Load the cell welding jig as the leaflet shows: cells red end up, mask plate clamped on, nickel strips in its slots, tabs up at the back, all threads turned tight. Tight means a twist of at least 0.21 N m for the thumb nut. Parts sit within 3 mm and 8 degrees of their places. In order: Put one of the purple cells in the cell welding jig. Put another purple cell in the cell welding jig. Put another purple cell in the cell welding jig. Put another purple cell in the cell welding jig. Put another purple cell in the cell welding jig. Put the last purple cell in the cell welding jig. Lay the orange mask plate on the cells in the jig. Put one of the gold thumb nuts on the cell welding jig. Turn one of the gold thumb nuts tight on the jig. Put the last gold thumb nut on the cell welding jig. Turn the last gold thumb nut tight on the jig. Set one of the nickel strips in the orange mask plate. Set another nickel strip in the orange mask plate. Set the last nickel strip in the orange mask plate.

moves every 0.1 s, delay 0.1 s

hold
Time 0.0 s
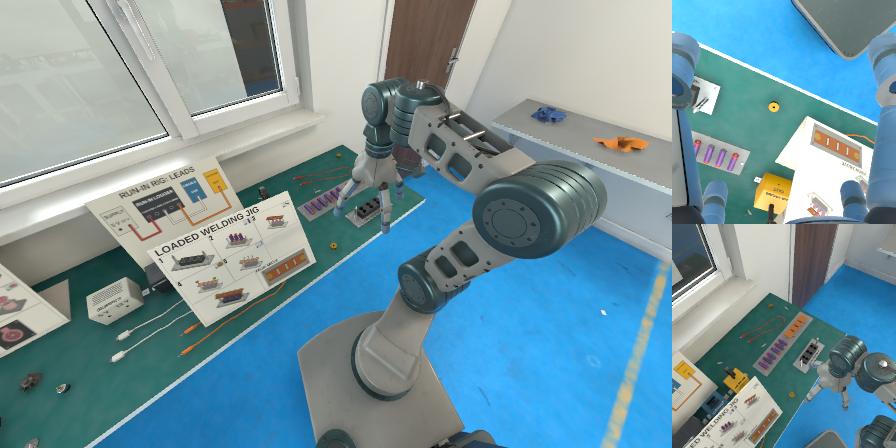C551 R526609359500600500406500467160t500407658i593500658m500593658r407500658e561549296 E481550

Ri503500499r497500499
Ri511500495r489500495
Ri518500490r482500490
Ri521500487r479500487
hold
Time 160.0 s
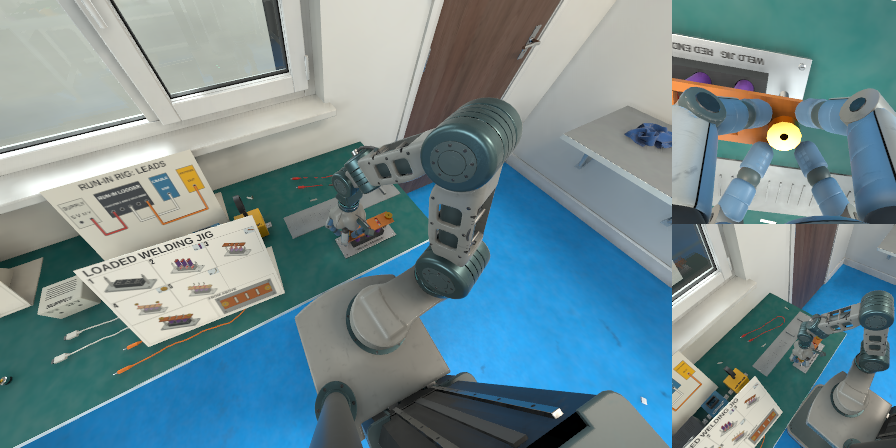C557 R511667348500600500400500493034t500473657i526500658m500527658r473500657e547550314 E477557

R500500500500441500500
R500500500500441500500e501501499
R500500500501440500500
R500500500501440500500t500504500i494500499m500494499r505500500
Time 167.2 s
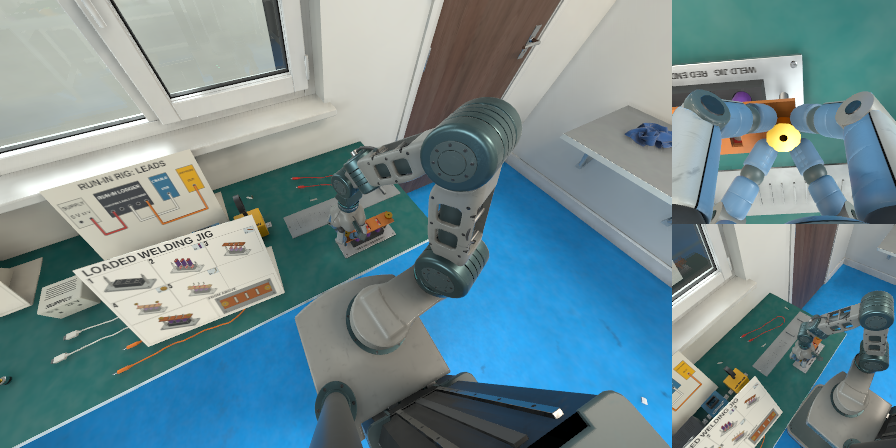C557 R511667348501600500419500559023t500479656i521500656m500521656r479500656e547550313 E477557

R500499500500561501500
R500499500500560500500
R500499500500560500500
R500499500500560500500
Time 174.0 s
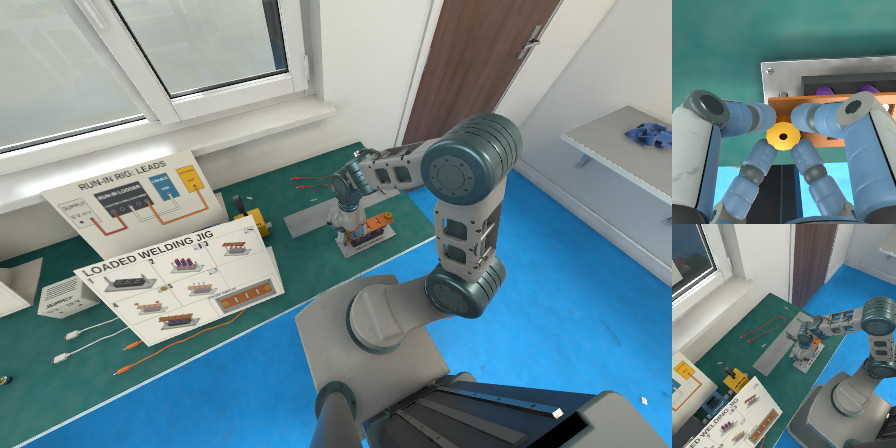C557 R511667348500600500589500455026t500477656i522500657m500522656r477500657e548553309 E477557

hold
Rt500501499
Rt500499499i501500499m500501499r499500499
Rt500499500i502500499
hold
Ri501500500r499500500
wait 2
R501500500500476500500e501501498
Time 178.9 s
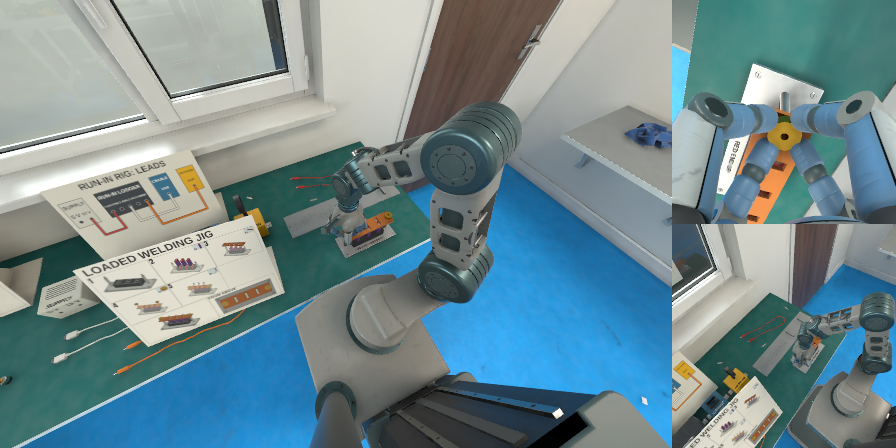C557 R512667348500600500517500598022t500480656i521500656m500521656r480500656e547551312 E477557

R500499501500560501500
R500499500501560500500
R500499501500560500500
R500499501500560500500
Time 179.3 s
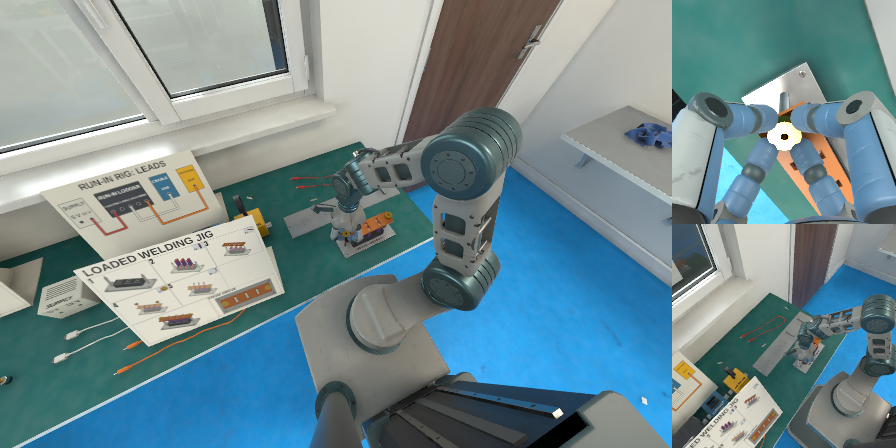C557 R512667348500600500587500549022t500480657i521500656m500521656r480500656e548552311 E477557

R500499501500560500500t500506497i491500496m500491496r510500495e501504494
R500499501500561500500t500502499i497500499m500497499r503500499
R500499500501557500500t500499500i501500500m500501500r499500500
R500499500500535500500t500497500i503500500m500503500r497500500
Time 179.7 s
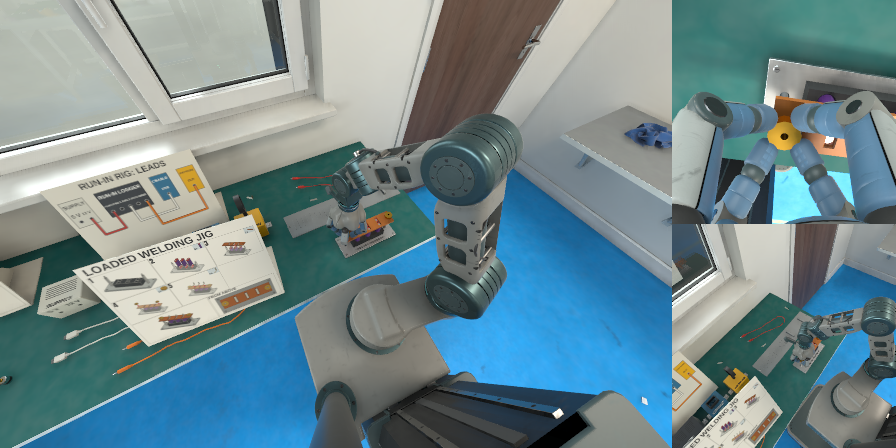C557 R511667348500600500594500465024t500479657i522500657m500522656r479500657e548553309 E477557

R500499500500513500500
hold
Rt500498500r498500500
Ri501500501m500501501
R501500500500501500500t500498501i502500501m500502501r498500501
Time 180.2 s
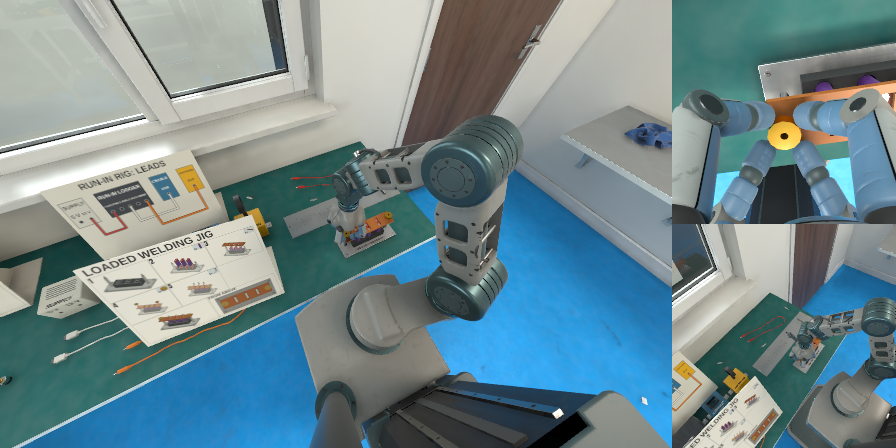C557 R511667348500600500589500454029t500476657i524500656m500524656r476500657e548553309 E477557

R501500500500498500500
R500500500500478500500
R499500500500456500500t500499500r499500500
R500501500500444500500i501500500
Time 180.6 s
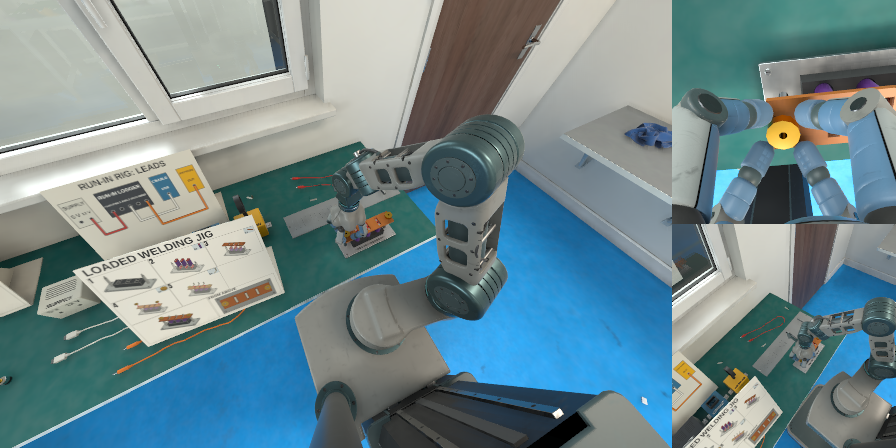C557 R511667348500600500597500474032t500474658i526500657m500526657r474500658e548552310 E477557

R500500500500442500500
R500500500500442500500e500499501
R500500500500442500500
R501500499500442500500
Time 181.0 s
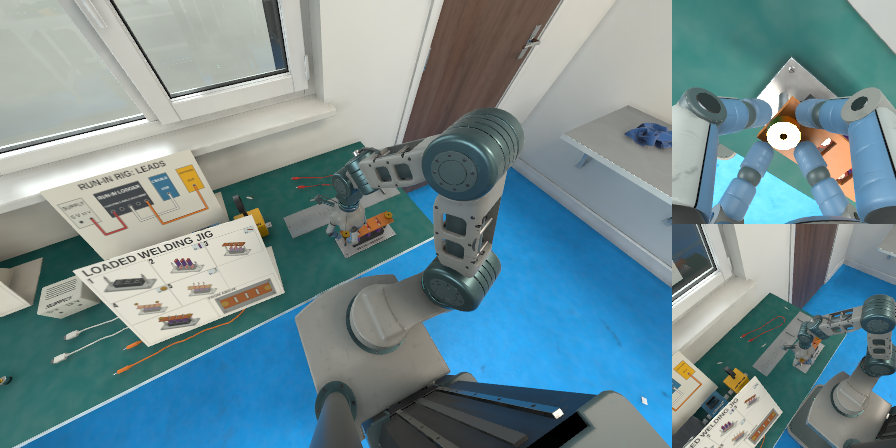C557 R511667348500600500583500555033t500473657i526500657m500526657r474500657e548552311 E477557

R500500500500442500500
R499500501500442500500
R500500500500442500500
R500500500500442500500e500500500
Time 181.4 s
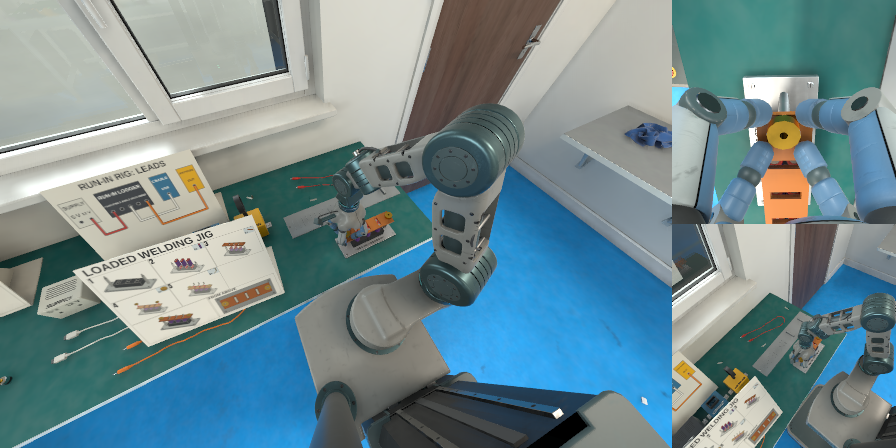C557 R511667348499600500512500599033t500473657i526500657m500526657r474500657e548550312 E477557

R500500500500442499500
R500500499500442499500
R500500500500442500500t500505500i496500500m500496500r505500500
R500500500500442500500
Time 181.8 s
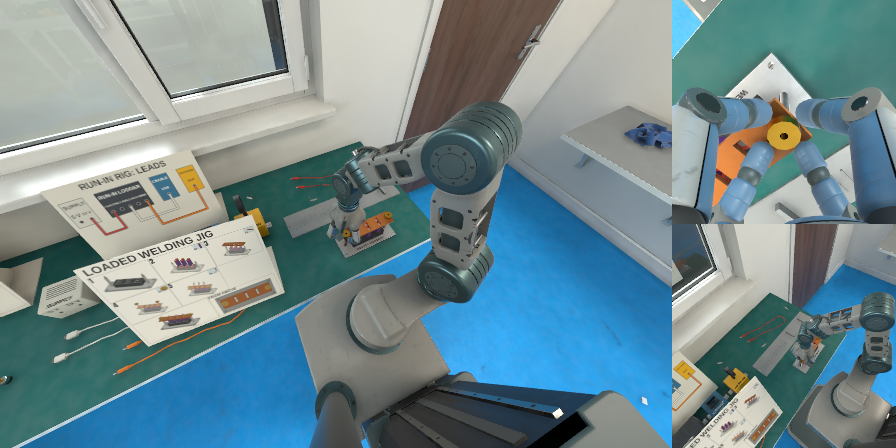C558 R512667348500600500433500574033t500474657i526500657m500526657r474500657e548550313 E477557

R500500500500448500500t500505500i496500500m500496500r505500500
R499500501500481500500t500501500m500498500r501500500
R500500500500517500500t500504498i494500497m500494497r506500497
R500500500500536500500t500509495i487500493m500487493r514500493e501503496
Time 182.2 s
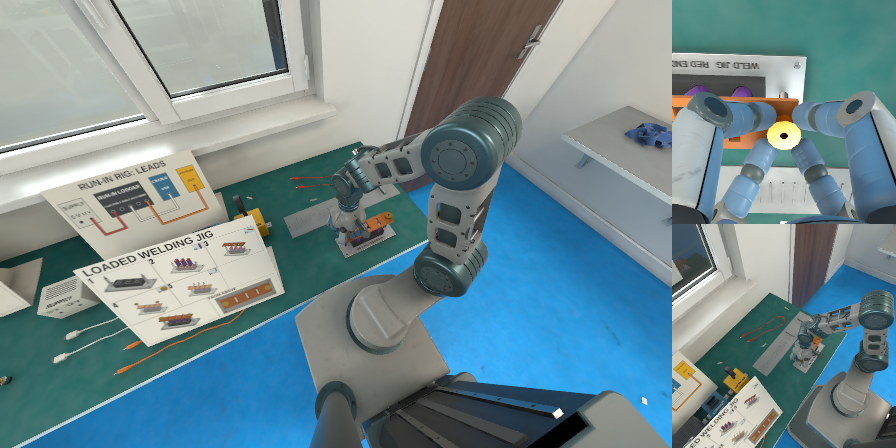C557 R511667348500600500406500535025t500478658i523500657m500522657r478500658e547550313 E477557

R500500500500539500500t500514493i480500489m500480489r521500489
R500499500500539500500i481500490
R500499500500538500500t500512494r519500490
R500499500500538500500
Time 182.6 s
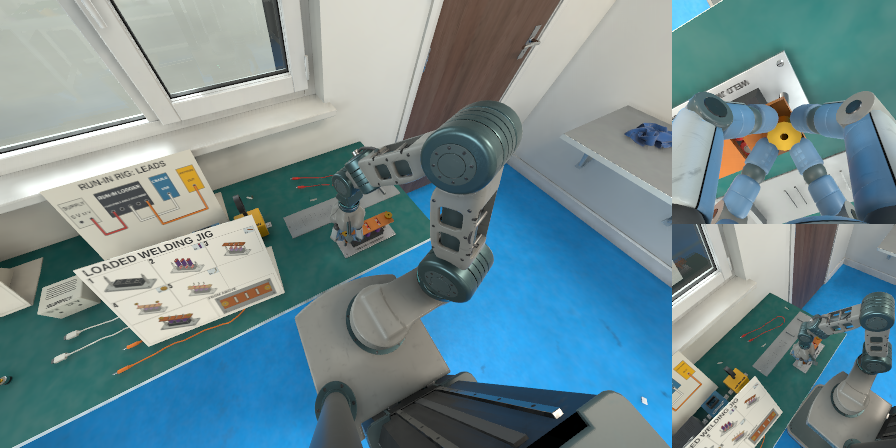C558 R512667348500600500440500580021t500480656i521500656m500520656r480500656e548550312 E477557

R500499500500539500500
R500499500500539500500
R500499500500538500500
R500499500500538500500
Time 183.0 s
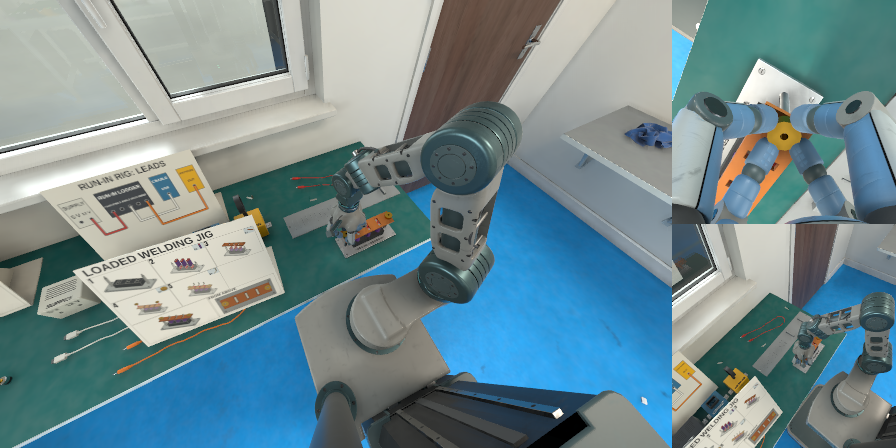C557 R512667348500600500492500600021t500480656i521500656m500520656r480500656e547551312 E477557

R500499500500539500500
R500499500500539500500e501503495
R500499500500539500500
R500499500500539500500
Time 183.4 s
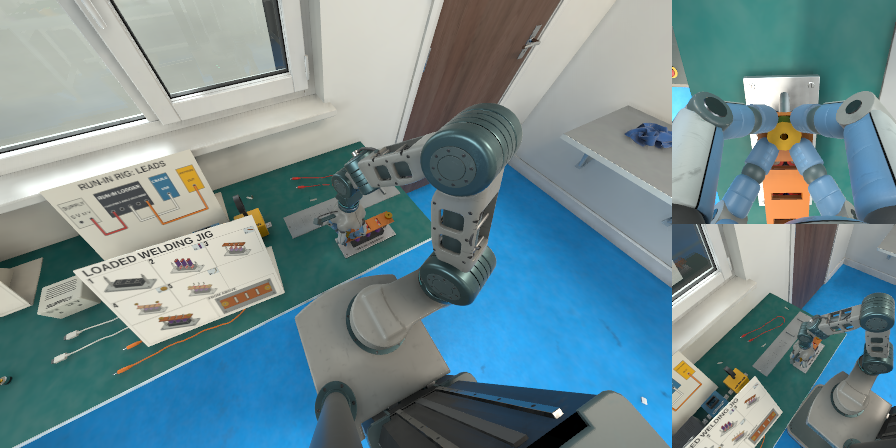C557 R512667348500600500547500588021t500480656i521500656m500520656r480500656e547552311 E477557

R500499501500537500500
R500500500500497500500
hold
hold
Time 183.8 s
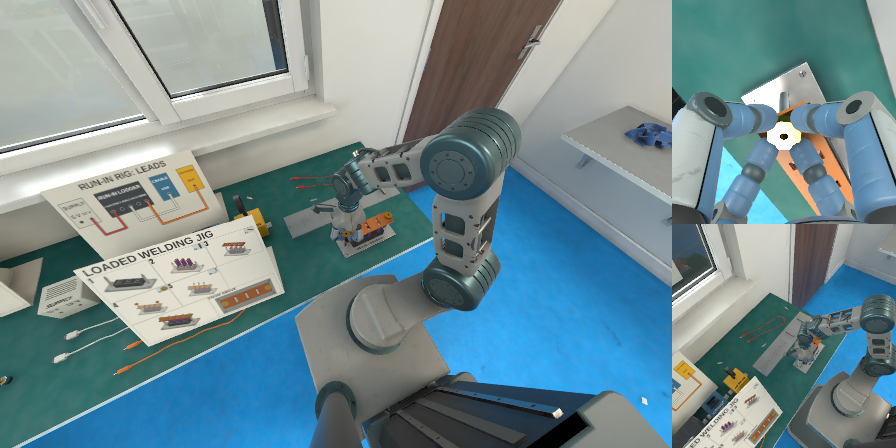C557 R511667348500600500563500578021t500480656i521500656m500520656r480500656e547552312 E477557

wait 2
Rt500510495i485500492m500484492r516500491
Rt500504498i493500497m500493497r507500497
Rt500499500i501500500m500501500r499500500
Rt500497500i503500500m500503500r497500500
Rt500497500i503500500m500503500r497500500
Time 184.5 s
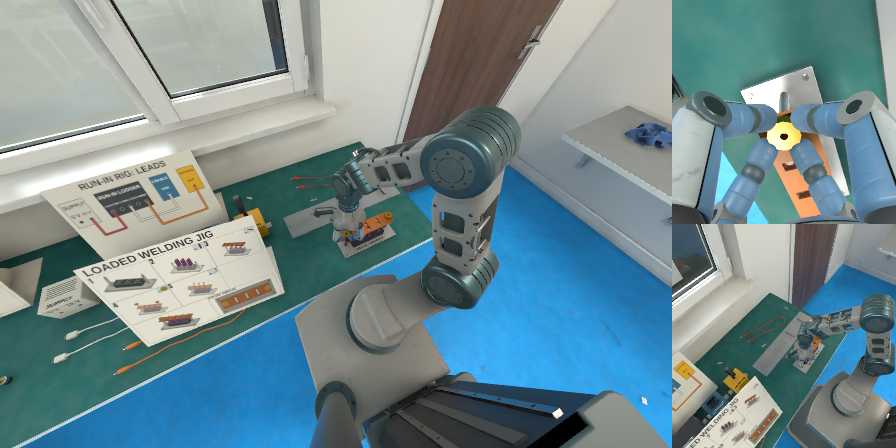C557 R511667348500600500562500578024t500478656i522500656m500522656r478500657e547552311 E477557

hold
Rr497500500
R499492501500498500500t500498501i502500501m500502501
R498483504501496500500t500501501i499500501m500499501r502500501
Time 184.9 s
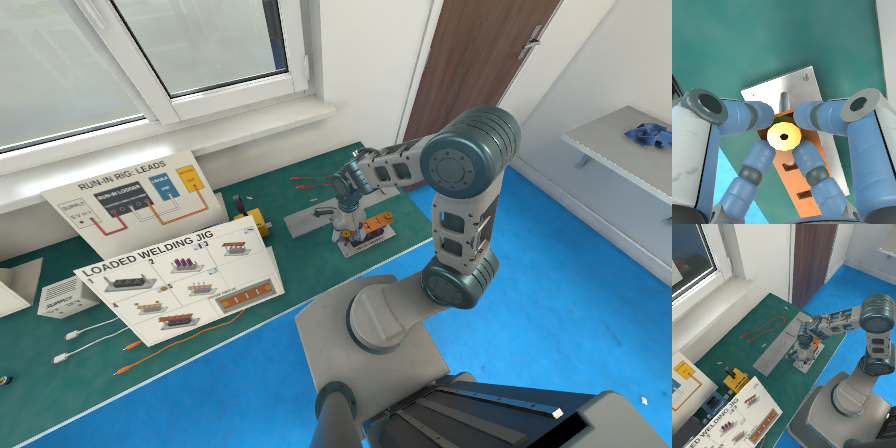C558 R511666348500600500561500579030t500475657i524500656m500524656r475500657e548551311 E477557

R491484514501483500500t500503501i498500501m500497501
R484492525500468500500t500504501i496500501r504500501
R478498534499458500500t500505500i496500500m500496500r505500500
R477500536500455500500t500501500i499500500m500499500r501500500
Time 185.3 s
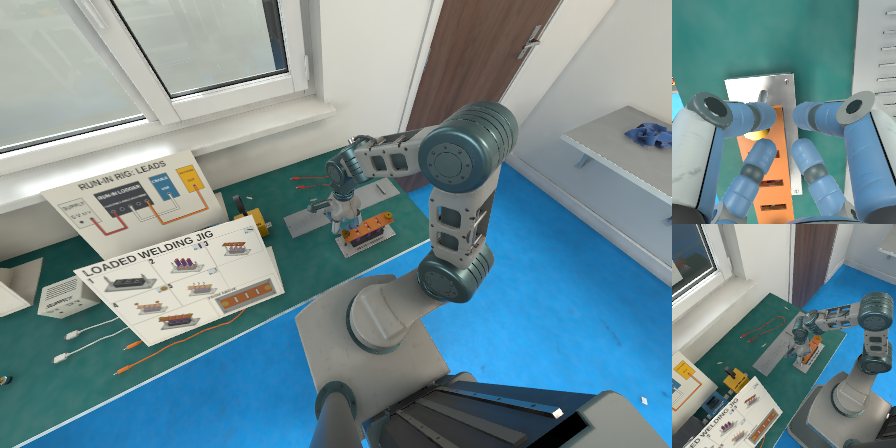C558 R505662357500600500525500597023t500479658i522500658m500521657r479500658e545552317 E477557

R477500536501454500500t500504498i494500498m500494498r506500498e480512526
R476500536501454500500t500501499i499500499m500499499r502500499e480515525
R477500536500454500500t500504499i495500498m500495498r506500498
R477500537500453500500t500506498i492500496m500492496r509500496
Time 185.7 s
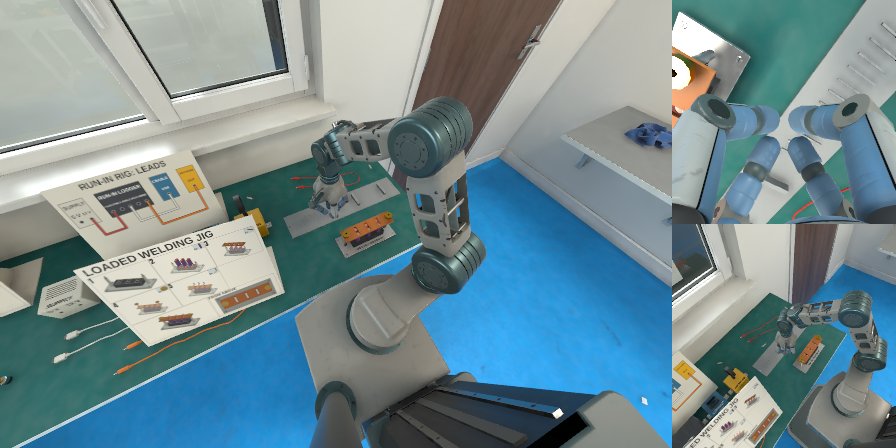C557 R495662373500600499458500591017t500482657i518500656m500518656r483500656e536557329 E477557

R477501537501453500500i491500496
R476501536501454500500t500497501i503500502m500503502r496500502
R476503536501454500500i506500504
R477507536501454500500t500496502
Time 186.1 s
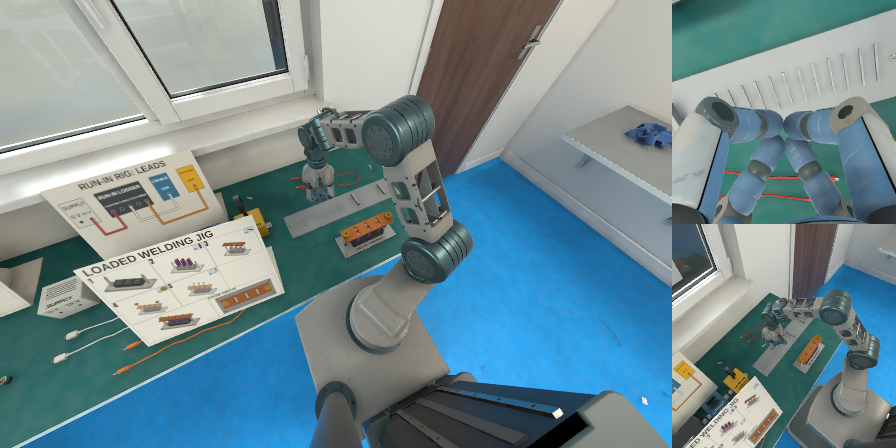C557 R486662389500600499410501544014t500483656i516500656m500516656r484500656e527563341 E477557

R477513536501454501500
R477517535501454501500m500501501e478528528
R481516530501461500500
R486513522501471500500
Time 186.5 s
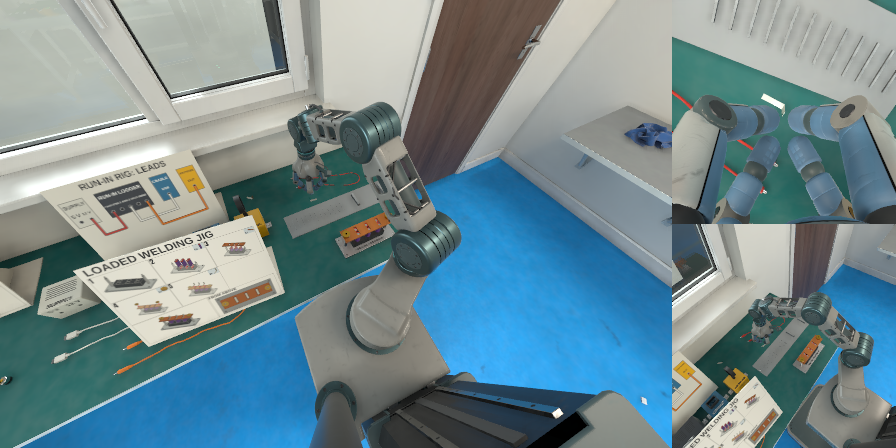C558 R476669403500600499402500481018t500482657i518500657m500518657r482500657e518574352 E477557

R491508512501484500500
hold
R500500501501499501500
hold
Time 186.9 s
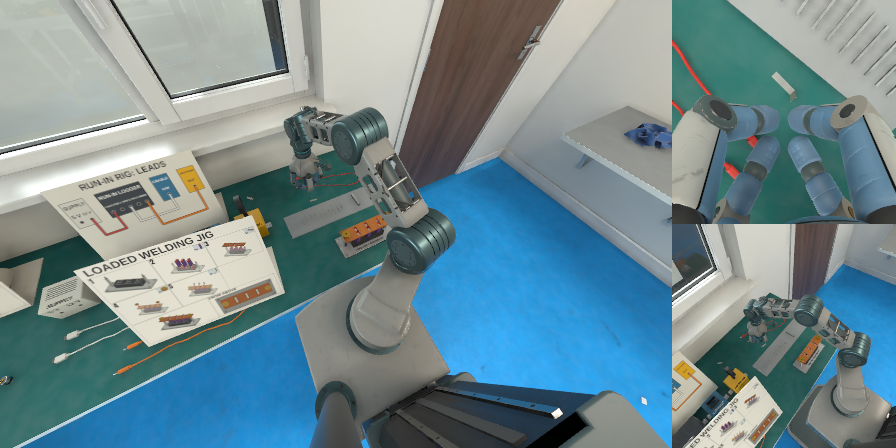C557 R474671407500600500406500466018t500482657i518500658m500519658r482500657e515577355 E477557

hold
R501508496500501500500
R501516494500502499500
R501523493
